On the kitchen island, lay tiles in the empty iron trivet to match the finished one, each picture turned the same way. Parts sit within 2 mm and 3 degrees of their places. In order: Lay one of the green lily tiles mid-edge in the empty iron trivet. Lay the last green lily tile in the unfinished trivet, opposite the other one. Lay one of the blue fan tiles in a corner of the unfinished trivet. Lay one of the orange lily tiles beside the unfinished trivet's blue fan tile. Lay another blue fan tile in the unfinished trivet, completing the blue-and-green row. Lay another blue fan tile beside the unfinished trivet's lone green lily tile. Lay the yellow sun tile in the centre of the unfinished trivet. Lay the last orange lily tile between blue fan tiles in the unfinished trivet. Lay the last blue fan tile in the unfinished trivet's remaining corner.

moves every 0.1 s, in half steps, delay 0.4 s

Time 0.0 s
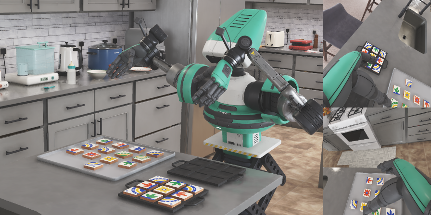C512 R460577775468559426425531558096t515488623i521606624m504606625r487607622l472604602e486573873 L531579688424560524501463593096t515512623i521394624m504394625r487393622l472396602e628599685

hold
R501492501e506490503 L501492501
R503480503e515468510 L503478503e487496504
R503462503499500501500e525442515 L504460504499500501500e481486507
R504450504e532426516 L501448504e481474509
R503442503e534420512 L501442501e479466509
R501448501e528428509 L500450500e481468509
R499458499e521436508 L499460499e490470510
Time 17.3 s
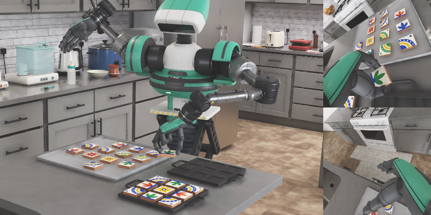C512 R414553781491560420411531533096t515488623i521606624m504606625r487607622l472604602e422533891 L514640709498600501597502474046t515483624i524422625m506422625r489458556l478458551e602589751

L521516476499514498500
L509508491
L504502498498502496500
L500498500
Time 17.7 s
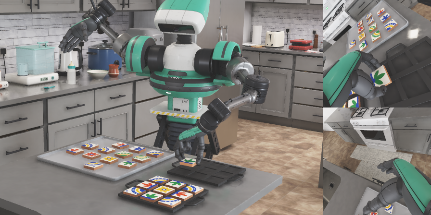C512 R414553781491560420411531534096t515488623i521606624m504606625r487607622l472604602e422534891 L531643692498600501586502448046t515483624i524422625m506422625r489458556l478458551e590588747

hold
L500500500
L504504500
L508508498
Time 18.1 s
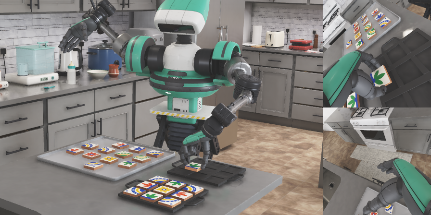C512 R414553781491560420411531533096t515488623i521606624m504606625r487607622l472604602e422533891 L534645689499600501582502443046t515483624i524422625m506422625r489458556l478458551e584588746

L510508497498500501500
L508506498
L510506497
L508508498498500501500
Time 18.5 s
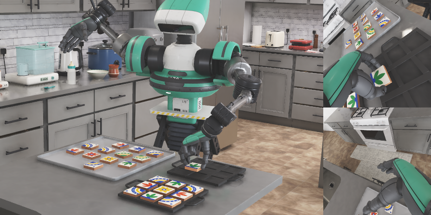C512 R414553781491560420411531533096t515488623i521606624m504606625r487607622l472604602e422533891 L534645689499600501582501443046t515483624i524422625m506422625r489458556l478458551e584588746

L504508498
L502508499
L500510500
L500510500
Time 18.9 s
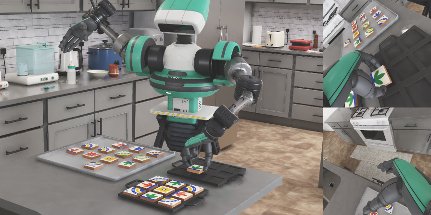C512 R414553781491560420411531533096t515488623i521606624m504606625r487607622l472604602e422533891 L536647688499600500582501443046t515483624i524422625m506422625r489458556l478458551e585589747

L500510500
L500508500
hold
hold
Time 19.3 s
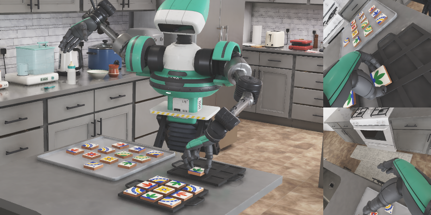C512 R414553781491560420411531533096t515488623i521606624m504606625r487607622l472604602e422533891 L537649688499600499582501443046t515483624i524422625m506422625r489458556l478458551e585590747

L500502500t500490499m500505499r500499500
Lt500495500i500502500m500502500
Lt500501500i500499500m500499500r500501500
L502498499t500501500r500501500
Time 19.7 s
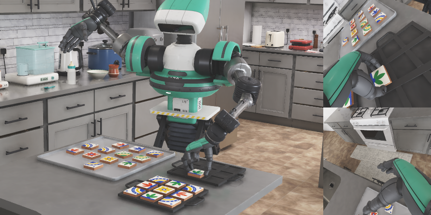C512 R414553781491560420411531533096t515488623i521606624m504606625r487607622l472604602e422533891 L537650688498600499582501443046t515483624i524422625m506422625r489458556l478458551e584590747

L502490499t500502500i500498500m500499500
L498480501t500502500i500498500m500498500
L489470505t500504500i500496500m500496500
L474466511t500505500i500497500r500500503l501502504
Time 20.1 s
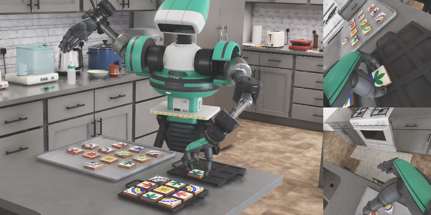C512 R414553781491560420411531533096t515488623i521606624m504606625r487607622l472604602e422533891 L537651688499600499582501443047t515483625i524421625m506421626r490457556l478458551e584590747

L449466519500498500500r500501503l500501503
L423470530r500501507l501502506
L398478538502496499500l500501503e479492497
L383484544502496499500r500500503l500500503e462494497
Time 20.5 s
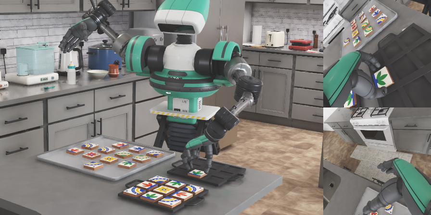C512 R414553781491560420411531533096t515488623i521606624m504606625r487607622l472604602e422533891 L536647688499600499582501443052t515486625i524419625m506419625r490458556l478458551e585589747

L375492545502496499500r500500502l500500502e447496498
L373498546501494502500r500500502
L373502546501494502500r500500502
L378504546r500500502l501500501
